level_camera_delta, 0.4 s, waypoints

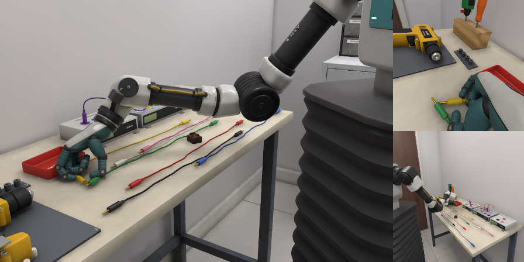R -254 392 779, 10 87 -47, -98 0 -21, 15, tips 17 26 106, 17 68 108, 6 44 74, -10 40 66, -21 39 59. Base. Camera 390, 0 33 94, 100 1 0

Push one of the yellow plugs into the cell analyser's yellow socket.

R498498497508500502499t499500500i500499500m500500500r499500500l500500500 B500500500
